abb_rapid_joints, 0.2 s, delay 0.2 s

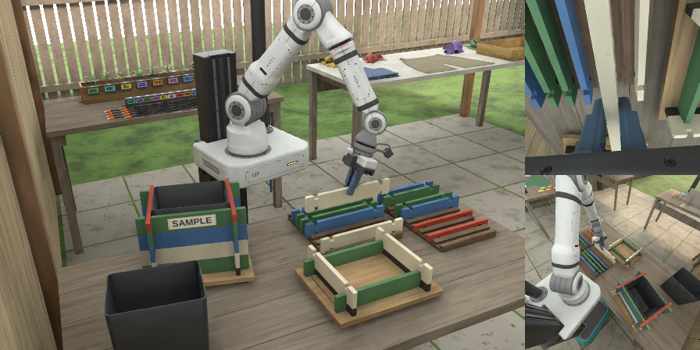R joints -26 33 119 -24 44 -33, 454 121 184, -7 -35 -93, 98 -18 -1, 11. Torso joints 597. Base. Camera 1488 -856 880, -77 49 -41, 55 83 -3
MoveAbsJ [-26.0,33.0,119.2,-24.4,43.7,-33.3], vmax, fine, tool0;
g_MoveTo 11.5;
Set_torso [597.1];
Set_base [0.0,0.0,0.0];

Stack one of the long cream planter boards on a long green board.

MoveAbsJ [-18.8,37.5,105.7,-24.2,50.2,-42.9], vmax, fine, tool0;
g_MoveTo 0.4;
Set_base [-0.2,0.0,0.0];
